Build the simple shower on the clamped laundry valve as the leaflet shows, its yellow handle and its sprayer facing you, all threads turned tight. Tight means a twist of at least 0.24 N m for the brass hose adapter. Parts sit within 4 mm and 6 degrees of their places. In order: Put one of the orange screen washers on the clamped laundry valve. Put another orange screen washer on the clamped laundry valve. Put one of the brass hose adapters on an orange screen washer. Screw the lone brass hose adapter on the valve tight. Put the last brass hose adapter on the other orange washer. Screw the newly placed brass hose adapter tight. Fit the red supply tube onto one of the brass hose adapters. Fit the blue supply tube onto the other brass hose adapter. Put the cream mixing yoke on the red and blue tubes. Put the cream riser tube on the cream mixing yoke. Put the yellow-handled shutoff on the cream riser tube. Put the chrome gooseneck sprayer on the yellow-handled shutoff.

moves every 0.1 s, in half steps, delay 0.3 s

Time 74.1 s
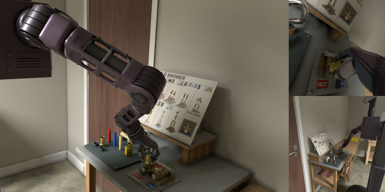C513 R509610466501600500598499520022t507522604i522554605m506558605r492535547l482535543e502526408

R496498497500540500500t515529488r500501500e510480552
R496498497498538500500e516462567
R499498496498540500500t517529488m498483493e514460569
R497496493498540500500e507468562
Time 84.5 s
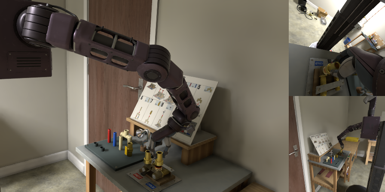C513 R519599454500600500400500493016t512523604i520553605m505552605r492535547l482535543e507512424

R498510502
R498508502
hold
R498502500500502500500
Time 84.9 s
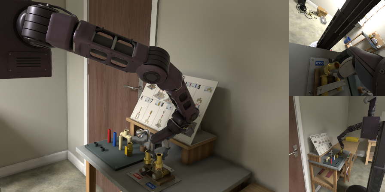C513 R519601453500600500400500494016t512523604i520553605m505552605r492535547l482535543e506513424

R498500500500516500500
R500500500500536500500
R500500500500566500500
R500500500500590500500
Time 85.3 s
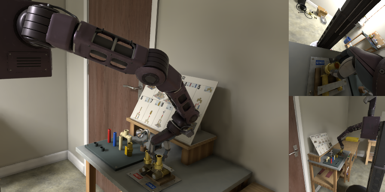C513 R519602454500600500400500494017t512523604i520553605m505552605r492535547l482535543e506515425

R500500500500606498500
R498500498500610498500
R498500498500610500500
R498500500502610500500e496474424
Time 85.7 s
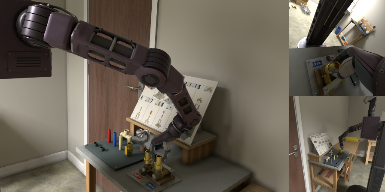C513 R519602454500600500405500532016t512523604i520553605m505552605r492535547l482535543e507514417

R498500500502608500500
R498498500500608498500
R498498500500608500500i498490497m500491497r499501500
R498498500502610498500
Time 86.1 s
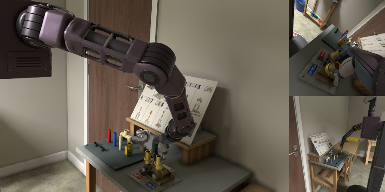C513 R519603454500600500452501588016t512523604i520553605m505552605r492535547l482535543e506509400

R498500500502608498500e491512478
R496500499500608498500e486532476
R496500497498608500500
R496500497498608500500
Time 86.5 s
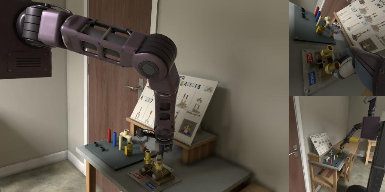C513 R519603454500600500523500597017t511523604i520553605m505552606r491536547l482535543e505505393

R496500499500608500500
R496500499500608500500e502538551
R496500499500606498500e504532565
R496500501498606498500e506524578
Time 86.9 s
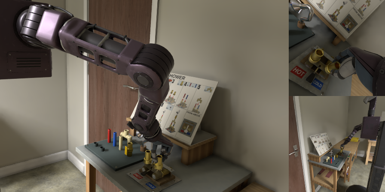C513 R519603454500600500583500556017t511524604i520553606m505553606r491536547l482535543e503512392

R493502503500606500500e514492603
R495500503500604500500e518464622
R498498502498604500500t503517495i498488496e512456621
R498498502498602500500e501472597
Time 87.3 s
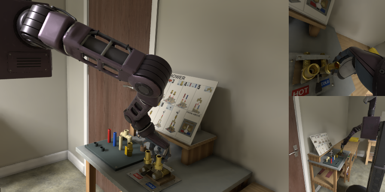C513 R519603454500600500599500487017t512524604i520553606m505552606r491536547l482535543e504518403

R498498502500572498500t503514496i498489496m500492497
R496498501500534500500t503517495m499491496e497498522
Rt502515496i499490497m499492497
R498498502500500500500t502513497i499492498m500494498
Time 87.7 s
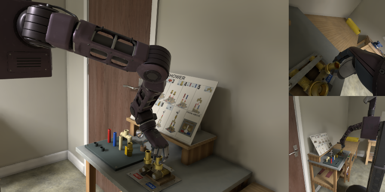C513 R519603454500600500567500426017t513523604i520553606m505552606r491536547l482535543e507512424

Rt501515496i499491497
Rt501513496i498492497
Rt501507498i499495498m500497498
R497498504500498500500t500501500i500499500m499499500
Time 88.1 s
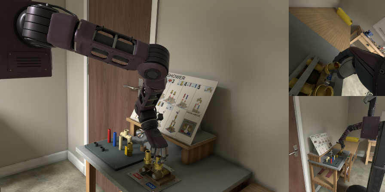C513 R519603453500600500555500416017t513523605i520553606m505552606r491536547l482535543e506511427

R497498504500490500500t500498500i500502500m499502500
R497498504500474500500t500496500i500504500m499504500
R498498502500450500500t500492500i500508500m500510499r500500501l500500501e506486489
R498498500500420500500t500495500i500508500m500510499l500499503
R498500498500396500500t500498500i500504500m501506499r500498505l501498506e509490439
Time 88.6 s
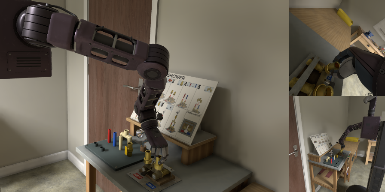C513 R519603454500600500557499418020t513522605i520555606m505554607r491536547l482535543e507511427

R496500499500386502500m500501500r500499503e503512399
R496500497500386500500r501498504l500500503e494522380
R498498498500386500500m500498500r500498503l500500502e485520374
R498498500500386500500r500499503e480510382
